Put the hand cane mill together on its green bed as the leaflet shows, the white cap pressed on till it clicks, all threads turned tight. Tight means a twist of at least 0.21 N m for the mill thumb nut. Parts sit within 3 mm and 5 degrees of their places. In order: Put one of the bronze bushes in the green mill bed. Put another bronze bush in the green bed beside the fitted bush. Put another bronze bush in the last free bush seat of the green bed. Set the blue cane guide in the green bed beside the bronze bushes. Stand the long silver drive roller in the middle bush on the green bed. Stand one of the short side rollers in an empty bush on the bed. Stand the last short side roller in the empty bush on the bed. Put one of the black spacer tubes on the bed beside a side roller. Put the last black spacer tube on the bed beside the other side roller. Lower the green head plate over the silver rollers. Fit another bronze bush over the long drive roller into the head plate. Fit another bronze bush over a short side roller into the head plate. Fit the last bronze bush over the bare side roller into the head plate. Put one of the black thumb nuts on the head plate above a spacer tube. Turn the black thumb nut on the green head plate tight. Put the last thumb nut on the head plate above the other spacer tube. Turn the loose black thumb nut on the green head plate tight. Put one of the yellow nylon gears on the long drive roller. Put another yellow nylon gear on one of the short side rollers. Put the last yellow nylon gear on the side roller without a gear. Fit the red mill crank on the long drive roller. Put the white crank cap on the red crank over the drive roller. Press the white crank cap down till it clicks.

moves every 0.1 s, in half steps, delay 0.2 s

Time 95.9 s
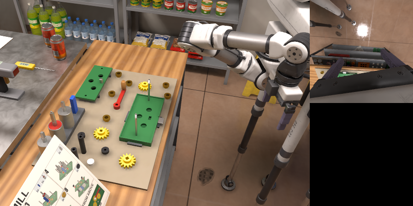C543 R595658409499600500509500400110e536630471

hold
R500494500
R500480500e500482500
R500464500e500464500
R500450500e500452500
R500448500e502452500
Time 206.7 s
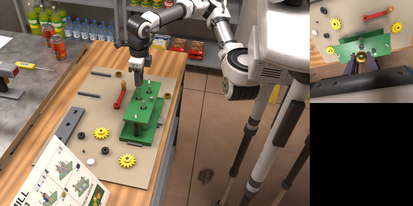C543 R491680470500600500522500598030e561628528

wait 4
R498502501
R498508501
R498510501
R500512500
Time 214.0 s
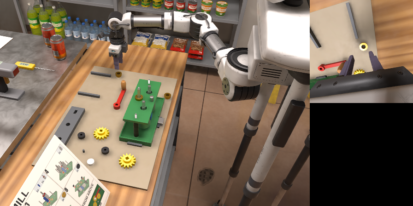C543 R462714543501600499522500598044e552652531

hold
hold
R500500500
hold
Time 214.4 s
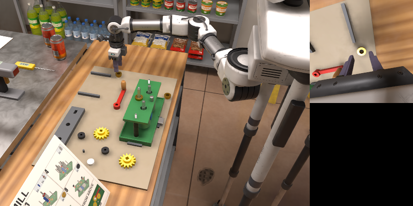C543 R461719544500600500522500598044e551655531

hold
R500516500
R499530503
R499540503
R498538501
R500532500
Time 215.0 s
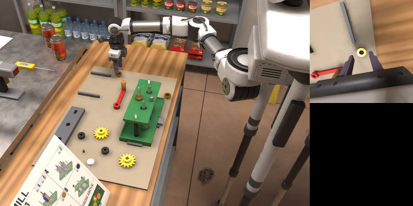C543 R461722545500600500522500598044e551656531

R500520500
R500510500
hold
hold
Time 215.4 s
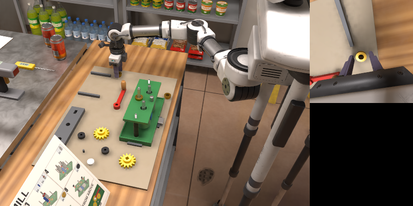C543 R461728545500600500522500598044e550659531

hold
R500498500500500500460
R500498500500500500460
R500500500500500500460
hold
R500500500500500500469
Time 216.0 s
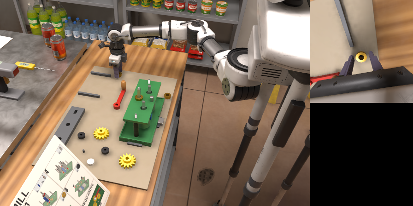C543 R461728545500600500522500598044e550659531

hold
R502490499
R502472499
R507448483
R516426456e523466506
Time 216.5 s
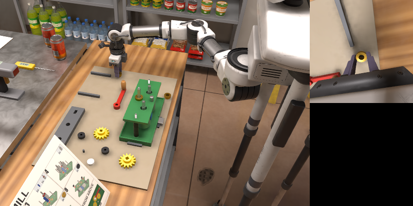C543 R461728545500600500522500598030e550659531

R526416428
R533414411
R537420402499500498500
R538424395
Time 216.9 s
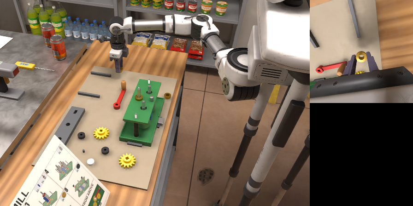C543 R464715537500600500522500598030e555653532

R539430392
R540432390
R542436389
R543440386
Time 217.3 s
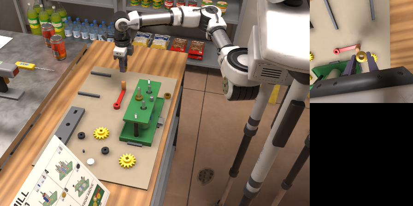C543 R472699517500600501522499598030e561643532

R544444385
R543446383
R543452381
R543458379
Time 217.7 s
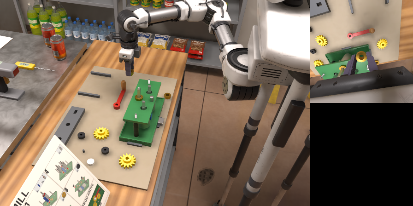C543 R481687494500600501522499598030e564634531

R543470381
R541486387e463482485
R534510408e453520497
R523534439e457540504
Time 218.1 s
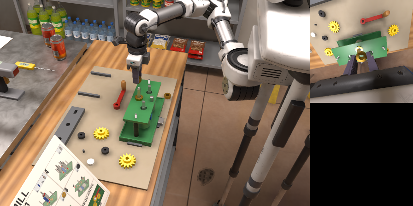C543 R490679471500600501522499598030e560626527

R511546469
R503540487
R501524497
R500510500
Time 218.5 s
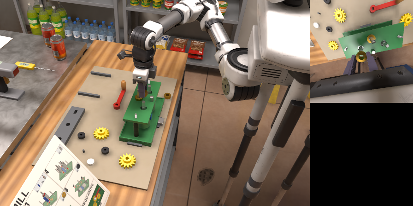C543 R495684458500600501522499598030e553630527

R500502500
hold
hold
hold
hold
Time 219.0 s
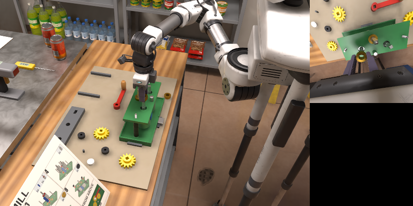C543 R495687457500600501522499598030e552632527

hold
R500502500
R500508500
R500512500
R500512500
R500510500
R500512500
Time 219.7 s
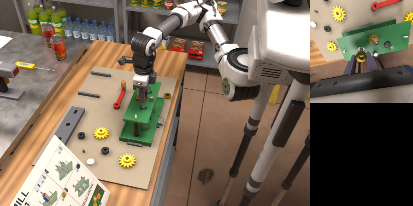C543 R495689457500600501522499598030e552632527

R500512500
R500512500
R500510500
R500510500
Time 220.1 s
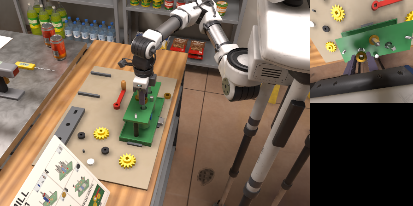C543 R495691457500600501522499598030e552633527

R500512500
R500512500
R500512500
R500510500
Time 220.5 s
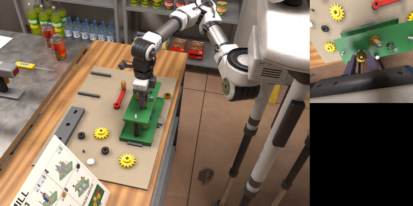C543 R495694457500600501522499598030e552634528

R502512499
R502512499
R500512500
R498510501
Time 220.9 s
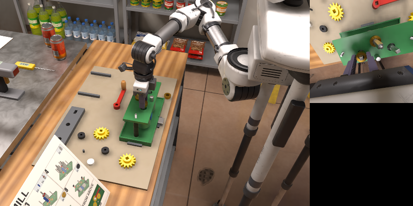C543 R495696457500600501522499598030e551635528

R500510500
R500512500
R500512500
R500512500
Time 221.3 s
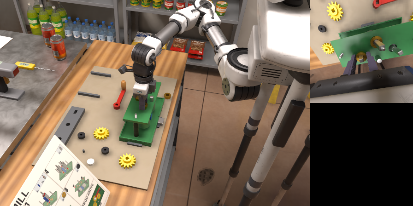C543 R495698457500600501522499598030e551636528

R500508500
hold
hold
R500502500500500500514
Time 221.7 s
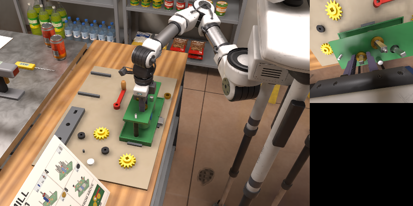C543 R495700457500600501522499598030e551637528

hold
hold
hold
hold
hold
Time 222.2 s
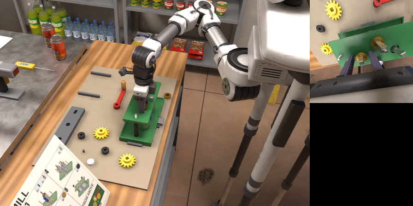C543 R495701457500600501522499598044e551637528

R500490500
R500472500
R501452502500502500500
R503438505500506500500
R508442516500518500500
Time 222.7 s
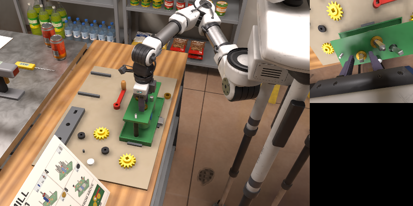C543 R495697457500600501522499598044e551636528

R516456530500536500500
R523472544500552500500
R527484553500564500500e572484508
R531492556500568500500e575488506
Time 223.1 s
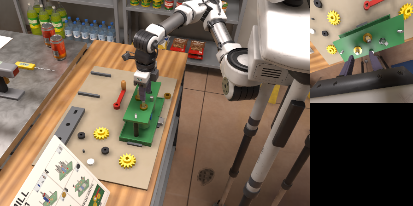C543 R497687461500600501539499592044e557630528

R531498556500570500500
R531502556500570500500e571506506
R532506558499570498500e563524508
R532510558499570498500e565520505
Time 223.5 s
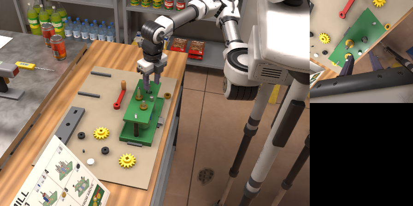C543 R503685473500600501577500564044e572627529

R530514559500570500500e570502496
R532516558502570499500e569492489
R532518558502570499500e565492487
R531524556500570500500
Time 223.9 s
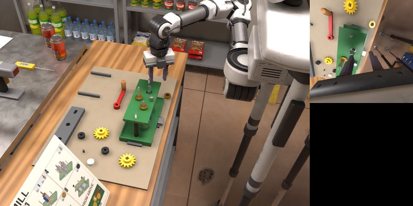C543 R510687484500600500598500520044e586630530

R531528556500570500500
R532536558500570500500
R530544559500568500500
R526560552500562500500
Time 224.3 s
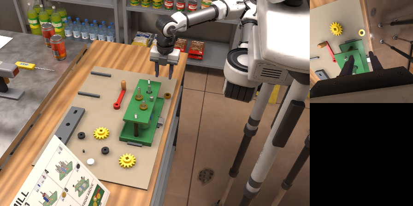C543 R516692496501600500596500471044e599629527

R522578543502552499500
R516586528502534499500e511532508
R508582512500516500500
R501566502
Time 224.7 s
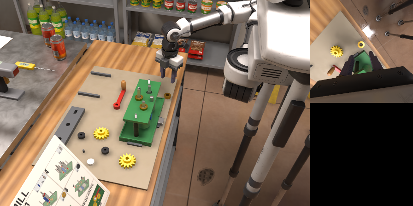C543 R521706506501600500576500435044e607631525

R500546500
R500526500
hold
hold
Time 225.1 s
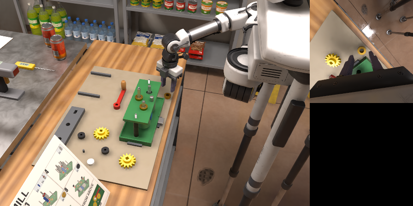C543 R522718507501600500573499432044e607637528

hold
R500502500500490500500
R500504500500478500500
R500506500500462500500
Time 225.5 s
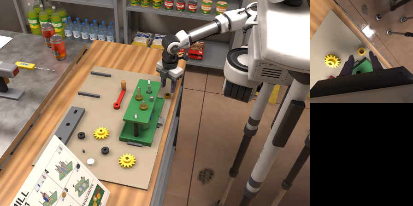C543 R522719507500600500574500432044e607638528

R500506500500450500500
R500508500500440500500
R500506500500436500500
R500506500500434500500
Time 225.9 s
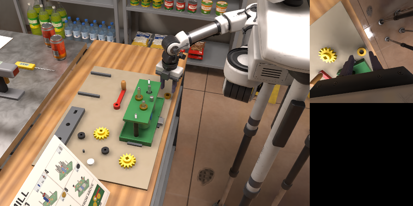C543 R522720507501600500590499456044e607639528

R500504500500434500500
R500504500500432500500
R500504500500432500500
R502504499500434500500
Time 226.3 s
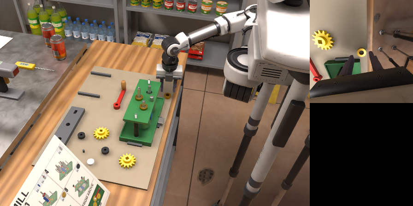C543 R522721507501600500600499501044e606640529

R502504499500434500500e501514502
R500504500500434500500
R500504500501432502500
R500506500500432500500
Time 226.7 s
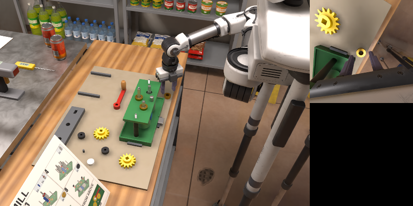C543 R522722506501600500589499546044e607642529

R500506500500434500500
R500506500500434500500
R500506500500434500500
R501506497500438500500
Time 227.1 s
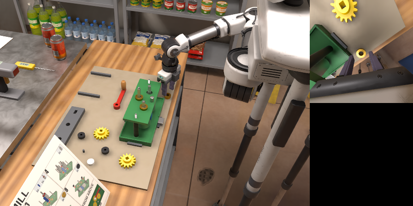C543 R522722507500600500559500581044e607643529

R501508497502444499500
R504510498502452499500
R504514498502460499500
R502524499502474499500
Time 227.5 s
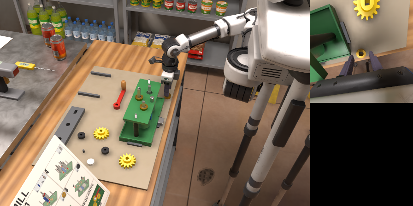C543 R521723507500600499521501598044e607644529

R498528501502486499500
R500526500
R500520500
hold
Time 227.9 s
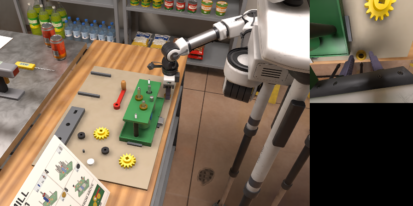C543 R522728506501600500505500600044e606646530

hold
R500500500
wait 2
R500500500500500500460
R500500500500500500460
R500500500500500500460
hold
R500500500500500500460
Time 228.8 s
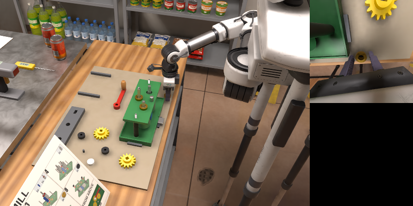C543 R522730506501600500505500600044e606647530

hold
R500490500
R500474500
R500444500e510476493
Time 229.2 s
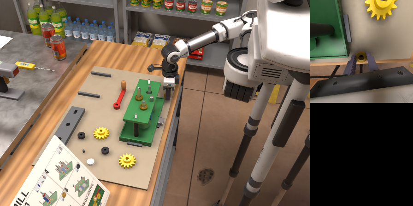C543 R522730506501600500505500600031e606647530

R500414500e514462488
R496390497
R491380491
R479382477
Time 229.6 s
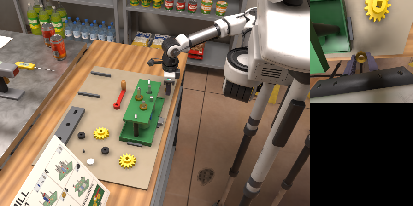C543 R522719506500600500505500600031e607642529

R466390459
R451404440e434472511
R438418428e411486519
R434440424e399482514
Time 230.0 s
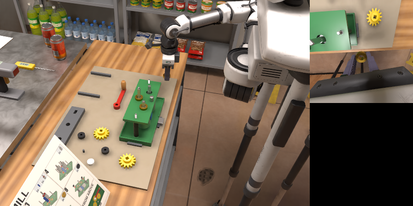C543 R518696502501600500505500600031e605631526

R437460425e395488511
R447484435e407510512
R461504455e430518509
R477520473
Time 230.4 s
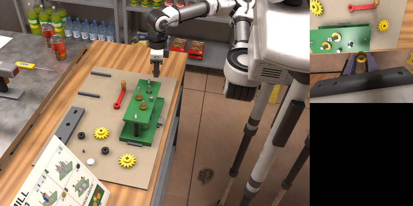C543 R506683487501600501505499600031e586627529

R492524488
R498520496
hold
hold
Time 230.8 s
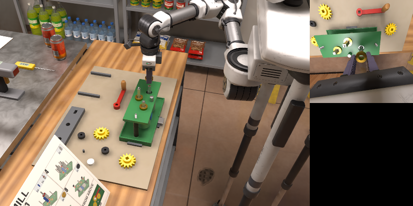C543 R500685480501600500505500600031e576630530

R500500500
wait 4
R501502502
R503506501
R503510501
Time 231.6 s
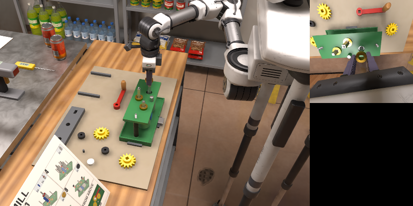C543 R500687480501600500505500600031e576630531

R500512500
R500512500
R500512500
R500512500
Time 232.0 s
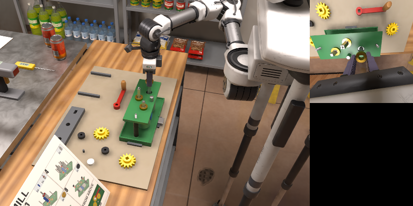C543 R501689481501600500505500600031e576631531

R500512500
R500512500
R500512500
R500512500
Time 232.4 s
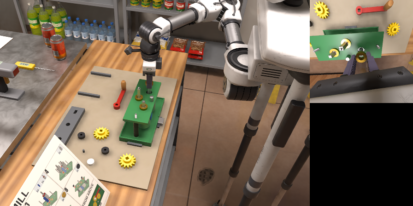C543 R501691481501600500505500600031e576632531

R500512500
R500512500
R500512500
R500512500
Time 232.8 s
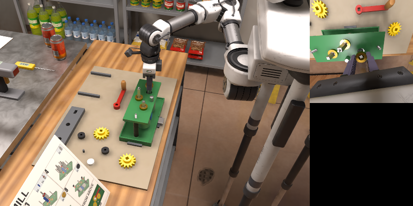C543 R501694481501600500505500600031e576633531

R500512500
R500510500
R500510500
R500512500
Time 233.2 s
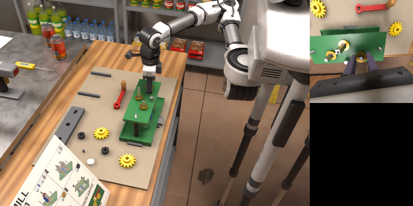C543 R501696481501600500505500600031e575634532

R500512500
R500512500
R500512500
R500512500
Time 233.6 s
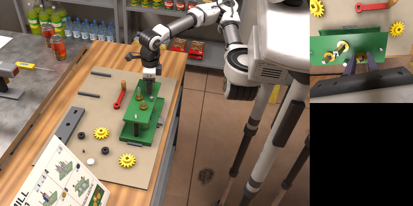C543 R501698481501600500505500600031e575635532

R500512500
R500510500
hold
hold
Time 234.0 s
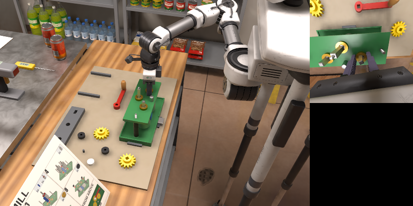C543 R501701481501600500505500600031e575636532

R500500500
hold
hold
hold
R500500500500500500511
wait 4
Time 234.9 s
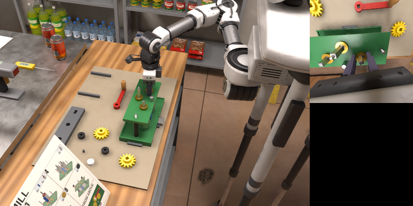C543 R501701481501600500505500600031e575636532

hold
R500494500
R500478500
R499454498
R495426496
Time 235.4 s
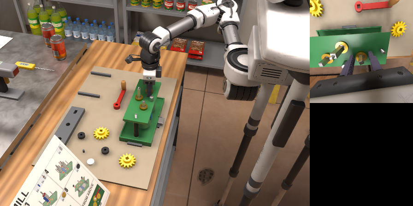C543 R501701481501600500505500600042e575636532

R484414481
R463424454
R444450425e398490485
R429482406e370506479
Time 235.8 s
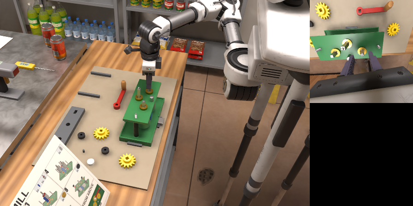C543 R500688479500600500505500600042e574630530

R424510400e365504466
R424526400e372494453
R425538402
R427550405
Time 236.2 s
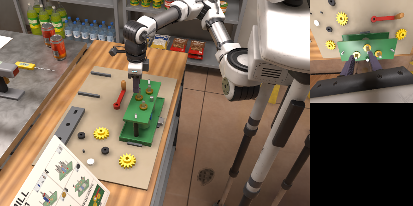C543 R487682462501600501505499600042e551628525

R428562409
R433572413
R439582421
R447590433
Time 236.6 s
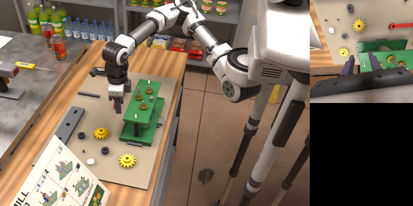C543 R472691443501600501505499600042e527629514

R458592449
R475586468
R487570484
R495548496
